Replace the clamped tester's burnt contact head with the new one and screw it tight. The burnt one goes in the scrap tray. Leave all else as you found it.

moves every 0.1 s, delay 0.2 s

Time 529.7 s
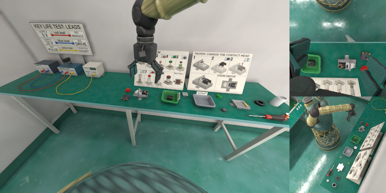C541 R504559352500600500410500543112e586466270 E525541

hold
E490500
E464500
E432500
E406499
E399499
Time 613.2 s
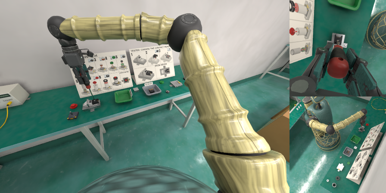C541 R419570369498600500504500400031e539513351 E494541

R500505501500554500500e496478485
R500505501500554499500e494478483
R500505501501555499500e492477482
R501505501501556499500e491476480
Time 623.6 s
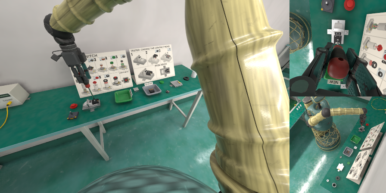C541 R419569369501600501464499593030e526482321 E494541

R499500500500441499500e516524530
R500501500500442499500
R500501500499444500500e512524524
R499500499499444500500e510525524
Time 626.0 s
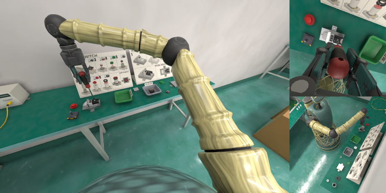C541 R420569369501600500583500556030e537534360 E494541

R500500500500449499500
R500500500499460500500e498507502
R500499500500481500500
hold
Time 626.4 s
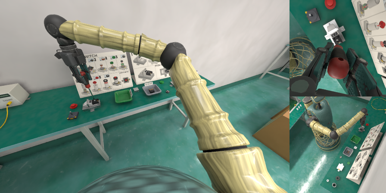C541 R420569369501600500526500597030e536539362 E494541

hold
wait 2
R500501499
R500504498
R500507499
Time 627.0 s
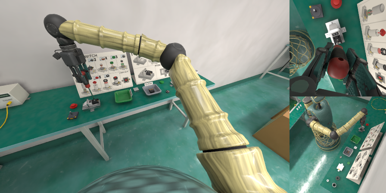C541 R420569369501600501522499597030e536539362 E494541

R500508500500501500500
R500506500499508500500e500506502
R499506500499517500500e500504501
R499506500499531500500e501497499
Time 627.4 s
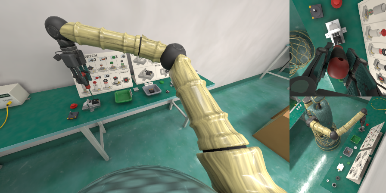C541 R420570369501600501525499597030e537539362 E494541

R500506500500544500500e502493498
R500506500500550500500e502492498
R499506500500552500500e502491497
R499506500500552499500e501489496
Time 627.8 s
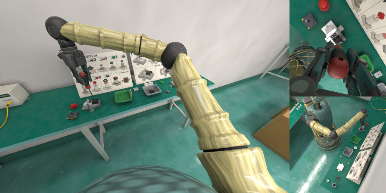C541 R420570369500600500570500572030e537536361 E494541

R499506500500552499500e501488496
R500506500500552500500e502488496
R500506501500552500500e502487495
R499506501500553499500e501486494
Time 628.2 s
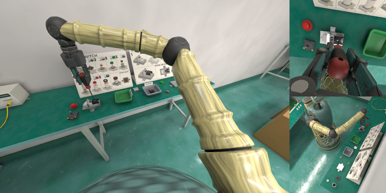C541 R419571369500600500600500502030e539531359 E494541

R499506501499554499500e499485494
R499506500500554499500e500484493
R500506500500554499500e500484492
R500506501500554499500e500483491
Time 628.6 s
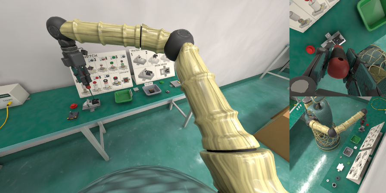C541 R419570369499600499571500430030e539523356 E494541

R500506501499554500500e499483491
R500506501499554500500e499482490
R500506500500554500500e498481489
R500506500500554499500e497480488
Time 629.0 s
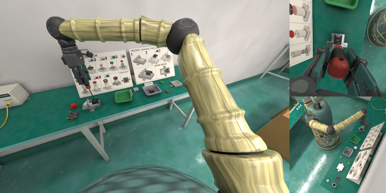C541 R419570369499600500498500400030e539515352 E494541

R500506501500554499500e495479487
R500506501500554499500e495479486
R500506500500554499500e494479484
R500506500501555499500e492478482
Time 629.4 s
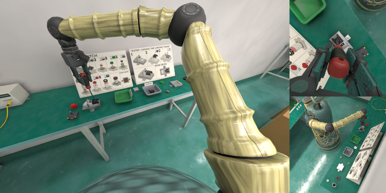C541 R419571369498600500426499432030e538506347 E494541

R500505500501556499500e491477480
R501505501500556499500e489476479
R501505501500556499500e487476477
R501505500500557499500e485476475
